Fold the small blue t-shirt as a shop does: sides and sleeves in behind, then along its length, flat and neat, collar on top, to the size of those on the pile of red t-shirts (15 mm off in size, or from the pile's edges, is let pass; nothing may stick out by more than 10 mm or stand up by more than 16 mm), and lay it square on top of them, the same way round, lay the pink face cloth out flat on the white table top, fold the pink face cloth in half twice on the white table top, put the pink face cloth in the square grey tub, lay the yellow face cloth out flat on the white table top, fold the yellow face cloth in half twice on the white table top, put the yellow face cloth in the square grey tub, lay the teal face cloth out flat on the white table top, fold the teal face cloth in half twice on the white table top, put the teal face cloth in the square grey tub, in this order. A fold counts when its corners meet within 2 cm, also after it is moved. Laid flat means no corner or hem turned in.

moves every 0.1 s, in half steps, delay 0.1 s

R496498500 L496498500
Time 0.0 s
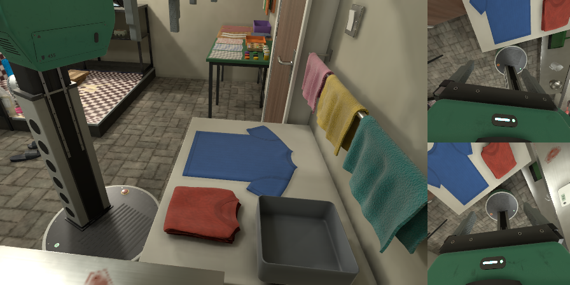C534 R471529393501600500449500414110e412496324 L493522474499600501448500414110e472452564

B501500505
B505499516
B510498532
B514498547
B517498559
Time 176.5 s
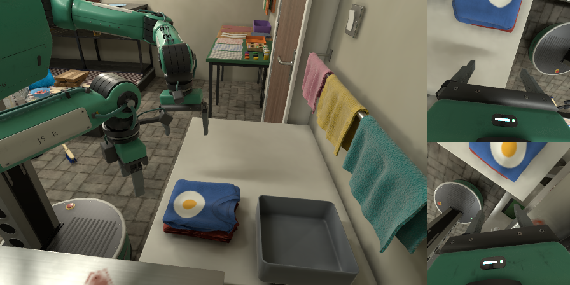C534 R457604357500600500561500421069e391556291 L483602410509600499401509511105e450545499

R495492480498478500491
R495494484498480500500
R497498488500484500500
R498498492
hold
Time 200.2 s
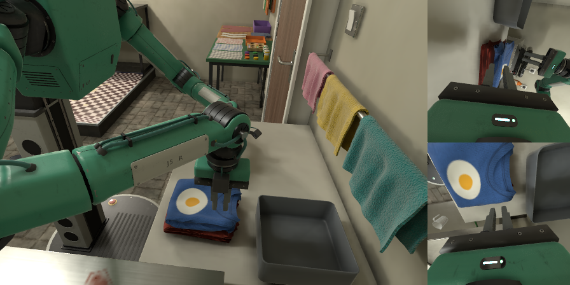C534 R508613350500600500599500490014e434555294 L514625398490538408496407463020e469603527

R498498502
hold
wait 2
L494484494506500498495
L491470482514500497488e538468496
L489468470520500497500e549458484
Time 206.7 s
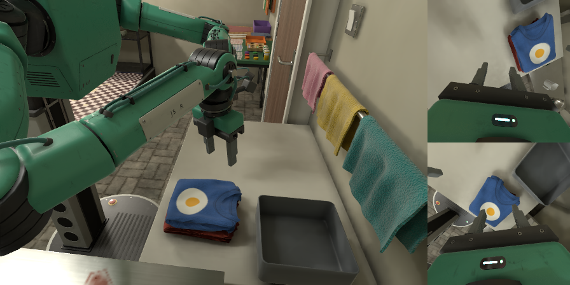C534 R509592371514599508569496428060e440554297 L510600414511596475436487424050e502553519

R526490547511520483500e521508515 L527488567493486488500
R528488549511520483500 L529488569493484486500
R528488551511520481500 L531488571493484486500e479492569
R530488553511520481500 L533488571493484486500e477488569
R532490553513522481500 L535488572493484486500
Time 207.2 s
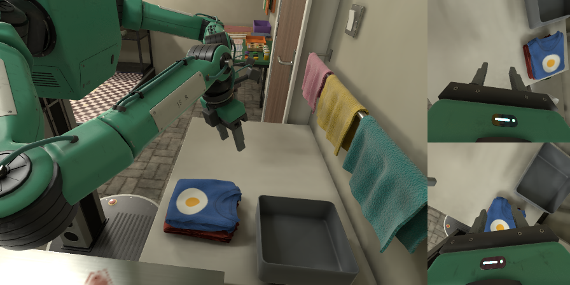C534 R516590383531594514555494417056e446557301 L518597432526592471446489417050e497552538

R536492554513522481500 L537488574493482486500
R536492554513522479495 L539488574493482484500
R537492556513524479500 L541488572493482484500
R537494556513524479500 L541488572493482484500
R539496556513520481500 L543488572493482484500
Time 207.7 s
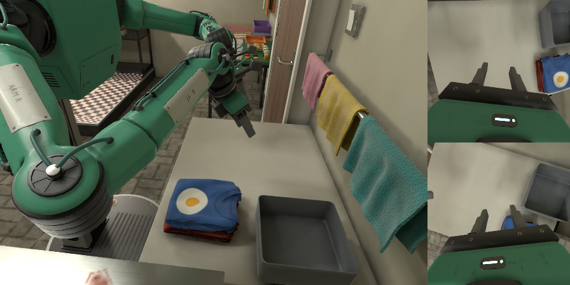C534 R525588396548586516537496407051e453564310 L528595449541586471457490410050e489551556

R541498556511516481500 L543488572493484484500e462494554
R542498554509506480500 L543490570493490482500e460492552
R543498556509496480500 L543490568493496480500
R542498554507492480500 L545490564493504480500
R542498552507492480500 L547488564495508478504
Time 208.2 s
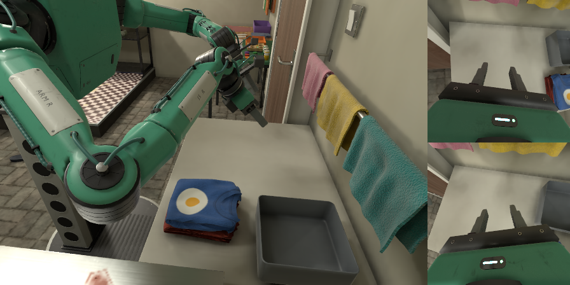C534 R538588412565574520529501404051e460571321 L541592469558576470465490407050e478550571

R542498550507492480500 L549488562495510476500
R542500550507492482500e515514531 L547490558495510478500
R542500548507492482500 L547490556495510478500
R542498546507492482500 L546490552495510480500
R540498544507492484500 L546490548495510480500
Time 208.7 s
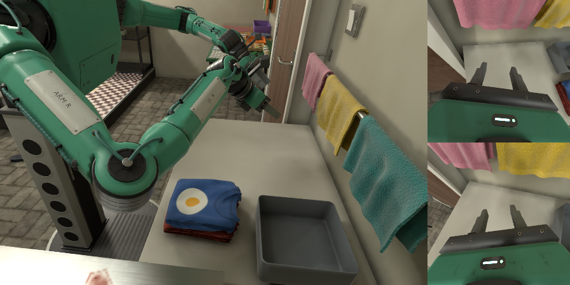C534 R550588426574560529536501407051e465575330 L555590485568562461455493411054e466549582

R538498540505494486500 L544492544495510482500
R536498536505494486500 L540492542497508482500e488490511
R534498537505494486500 L538492538497506484500
R531498531505494488500 L534492535497506484500
R527498529503494488509 L531494529495506486506
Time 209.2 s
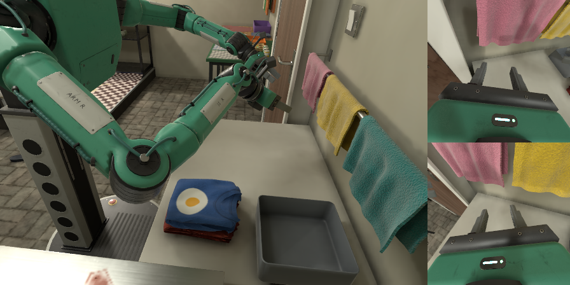C534 R561588437579549536541501409051e468579338 L566588496574549454448497415054e461546587

R525498525504496490500 L527494525497506488500
R519498521504498492500 L523492521498504490500
R510498510 L513494511
hold
hold
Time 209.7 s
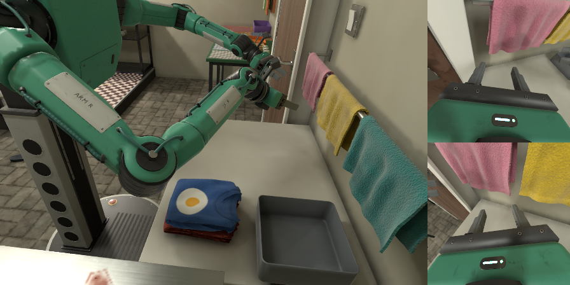C534 R566588442581543539543500410060e469581344 L573588502575542450445500417060e460545587

hold
L496498498
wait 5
R498498496 L498498494
Re502492494 L498498494500502500500
R496496496
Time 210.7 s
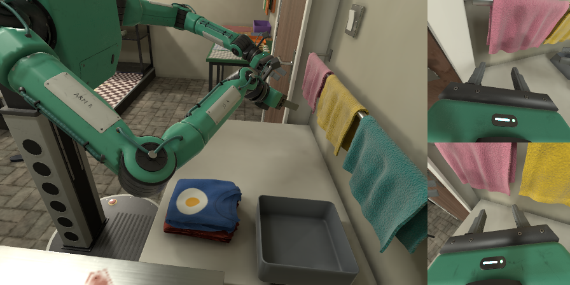C534 R566588442581543539543500410060e469581344 L572588502575542450445500417060e460546587

hold
R498498498
R500498498500498498500
R506502500502498496500 L506500494498500496500
R514506501504498494494 L518506489496500492495
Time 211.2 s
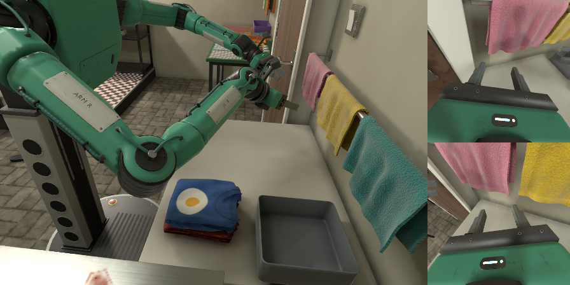C534 R566588442581542540544500410060e469580344 L572588501575542449444499417060e461545587

R524508505506496492500 L529510485493500488500
R532510505505496488500 L535512484491500484500
R534510504507496486500 L537514484489500484500
R532510505507496488494 L537514484489498484495
R526508505508496490500 L531510485491498484500
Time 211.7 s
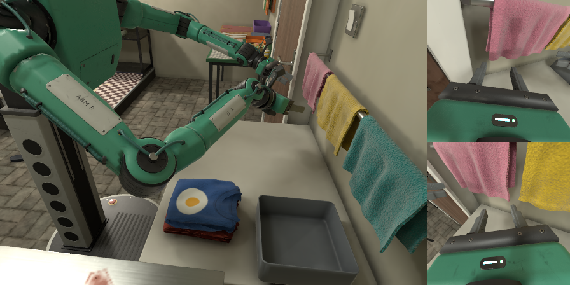C534 R573591443583533544547500412054e469583347 L581591498579531446444500417055e464556582

R520506503506498490500 L524510489493500488500
R512502501 L514504493496500492500
hold
hold
hold
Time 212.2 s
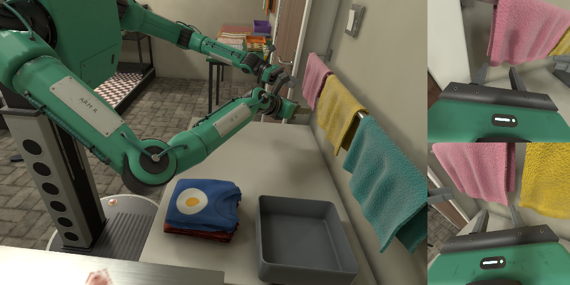C534 R579592444584526547548500412048e468586350 L587594496581521445444500417050e465566577

R500500498 L498498498500500498500
R506500500 L498498496498498496500
R510498502 L498500496496498494500
R510498504 L500500494496498492506
R512498503 L502500494496498492500
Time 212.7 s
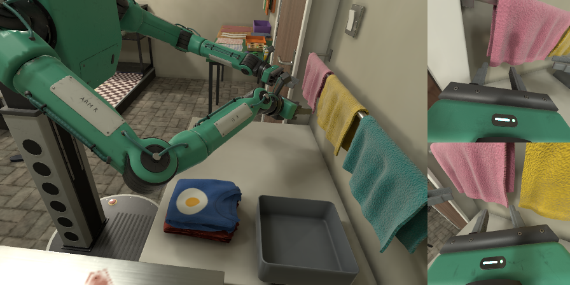C534 R580593444585526546548500412048e469586351 L587593496582518446445500417050e464570576

R512500503e515486511 L502500492494498492500
R514500505 L506498492494498490500
R514504505 L508500492494498490504
R514502507 L510500490496498490500
R514502507 L512500489498498494500
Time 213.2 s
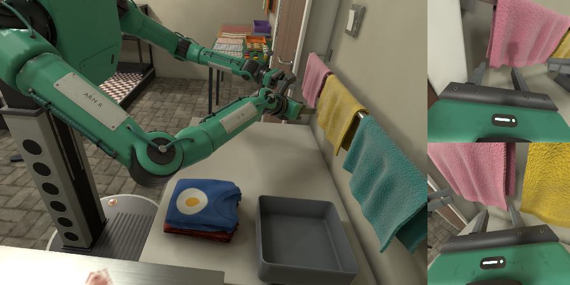C534 R584593446585526546548500412048e472583354 L588594494584509446446500416060e462580570

R512502509 L517498485498498496500
R510504508 L521498485
R508502508 L517500481
R506500508 L513496481
R504500508 L507498482
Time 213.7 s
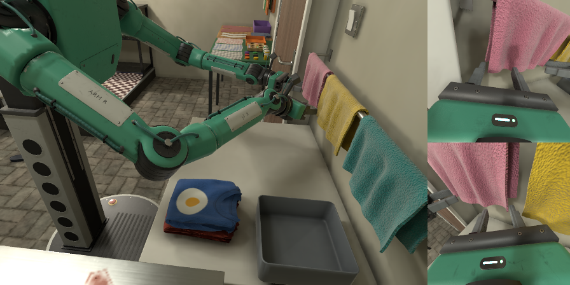C534 R588595448585526546548500412048e474583358 L593595491585505447447500415060e465583565

R504500506 L503498486
hold
hold
L498496498
hold
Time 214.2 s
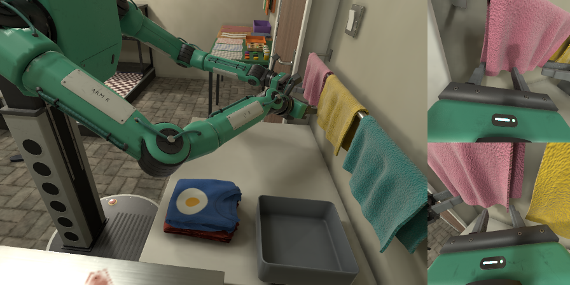C534 R590595450585526546548500412048e474582361 L595595488585505447447500415060e467584562

hold
hold
R498498496
R500498492
R502498490
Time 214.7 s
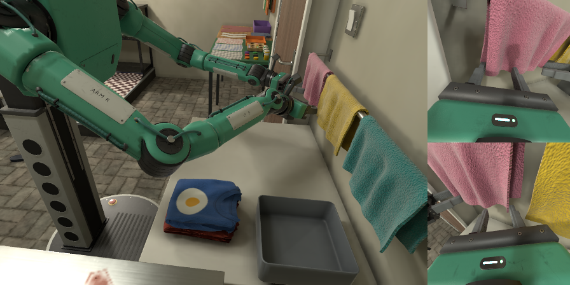C534 R590595450585526546548500412048e474582360 L595595488585505447447500415060e467584562

R501498488
R502496490
R502496492
hold
R498498496
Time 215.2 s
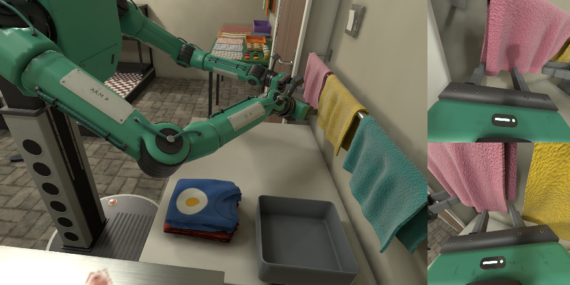C534 R591595448585526546548500412048e475581359 L595595488585505447447500415060e467584562

hold
hold
hold
R496498500500498500494 L498498498500500500490
R496498502
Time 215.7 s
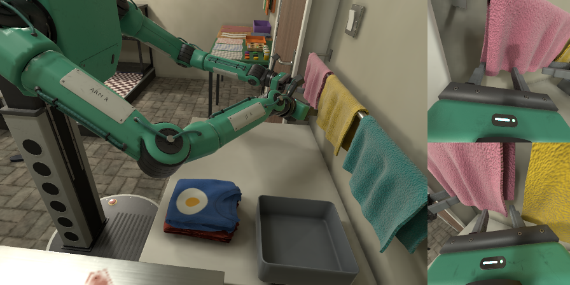C534 R591595448585526546548500412048e475581359 L595595488585505447447500415060e467584562

R496496502500500500493 L498496498500500500490
R494498504 L496496496500500500490
R494498502
hold
R496496498
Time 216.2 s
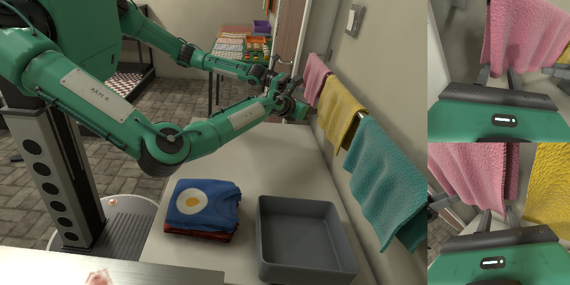C534 R590595449584527547549500413035e475581359 L595595488585505447447500415040e467584562

R496498498500500498493 L498498498500500500490
R496498500
hold
hold
R498498498500500500492 L498496498502500500490
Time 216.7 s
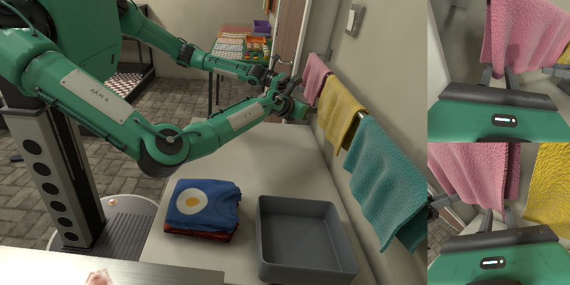C534 R590595449584526547549499413028e474582360 L595595488585505447447499415030e467584562

hold
hold
hold
R498496498502500500492 L496498498500500500490
L496498498500500500490
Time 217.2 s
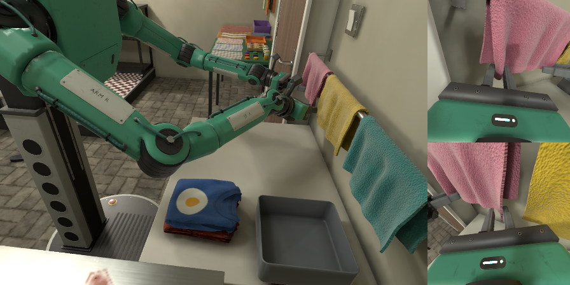C534 R590595449584526547549499413020e474582360 L595594488585506447447500415020e467583562

R496498498500500500500
hold
hold
R498498498500500500488 L498498498500500500495
L498498498500500500495
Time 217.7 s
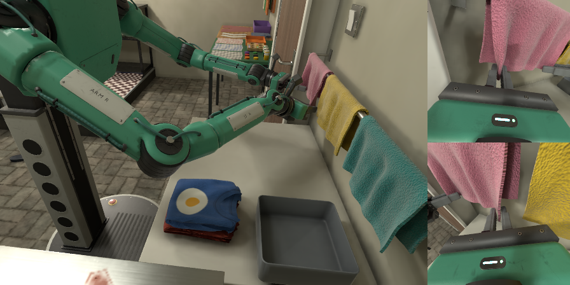C534 R590595449584526547549500413012e474582360 L595595488585506447447500415010e467583562

hold
hold
hold
L498496498500500498490
hold
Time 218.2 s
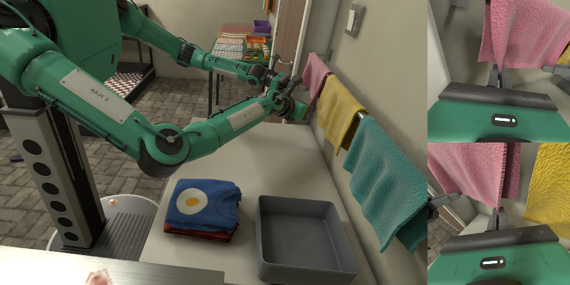C534 R590595449584526547549500413003e474582360 L595595488585506447447500415005e467583562

L498498498500500500500
hold
hold
hold
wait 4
R488494499500500504500 L486496499500500504500
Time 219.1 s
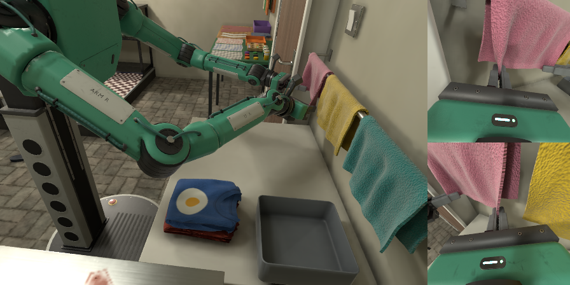C534 R590595449584526547549500413003e474582360 L595595488585505447447500415005e467583562

R476492499502500510500 L474494499500500510500
R468490499503500512500 L464494500503500514500
R462488502501500514500 L460492498503500514500
R460484502501500516500 L458490498501500516500
R460482500503500520500 L456488498501500520500
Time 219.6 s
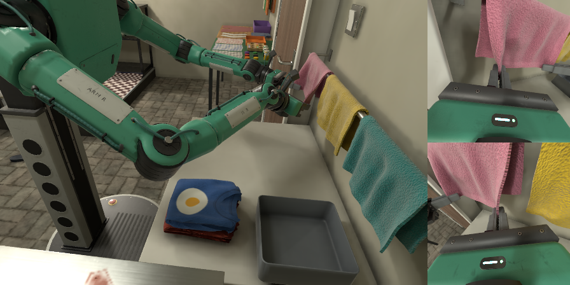C534 R583593449582534547548505413003e474580356 L588594488584514447447495415005e464580568

R458480502503500522500e511466477 L456484500503502524500
R456476502503498526500e515460477 L456480500503504526500
R456472502503498528500e515460481 L458474502501504528500
R456468502503498528500 L458470502501504530500
R456464502505498530500 L458464502501504532500e511414528
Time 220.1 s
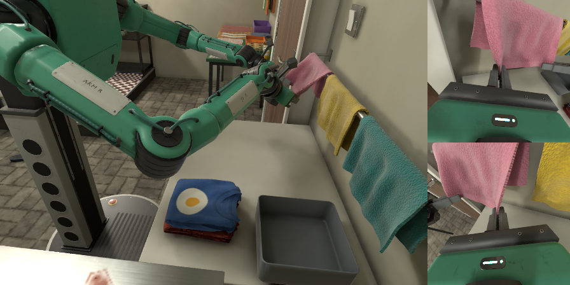C534 R572588450572549548546518413003e477573349 L577589489577534446448485416005e464566578

R454462502505498530500 L456464500501504532500e509424522
R452460502505498530500 L454462500501504532500e505438516
R452460500503498530500 L452460500501504532500e503448512
R450458500503498530500 L448458498499504532500
R450460500505498528500 L448460498499504532500
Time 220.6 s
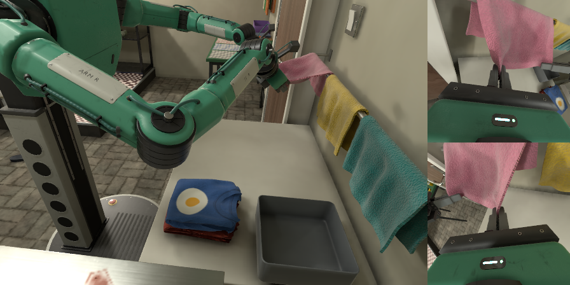C534 R560578451556565552541533415003e479564346 L566580490563555445452472417005e464547584

R448460502505498526500 L448458498499504530500
R450460500505498526500 L446458498499504530500
R450462500505498526500 L446460498499504530500
R450466498503498524500 L448464498499504528500
R450472498503498522500e504484496 L448470496499502524500
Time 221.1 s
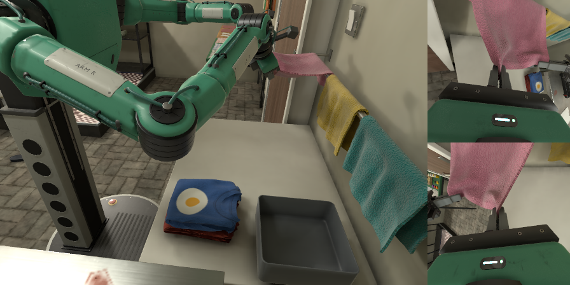C534 R548569451539574555533545417003e481558345 L552570490544569443458459419005e462540587

R452476498503498518500e500488490 L450476496499502520500
R454480496503500514500 L452480496499502518500
R456482496503500514500 L454480496499502516500
R460486496503500512500 L458484496499500514500
R462488496503498512500 L462488494499500512500
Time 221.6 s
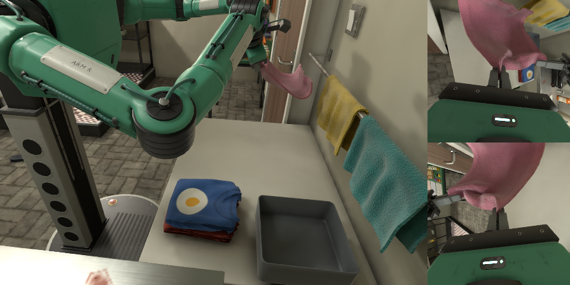C534 R536563451527578557526551418003e481556343 L540564490530575442465452420005e460537589

R466490496502498510500 L466490494498502510500
R472492495502500508500 L472492495500502508500
R484496497 L482494497500500506500
R492498498
hold
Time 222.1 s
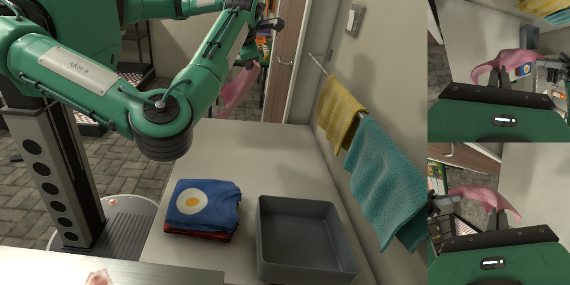C534 R529562451522578558523554419003e480556341 L533563489525577442468450420005e459536590

hold
hold
hold
hold
hold
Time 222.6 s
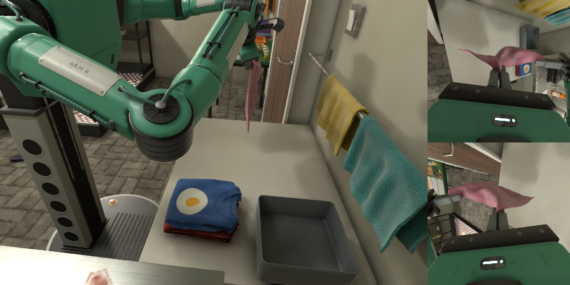C534 R529562451522578558523554419003e480556341 L533563489524577442468449420005e459536590

hold
hold
hold
hold
hold
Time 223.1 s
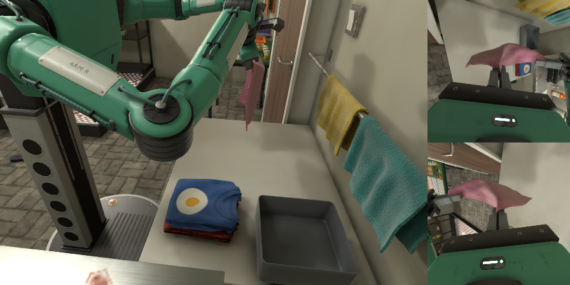C534 R529562451522578558523554419003e480556341 L533563489524577442468449420005e459536590

hold
hold
hold
hold
hold
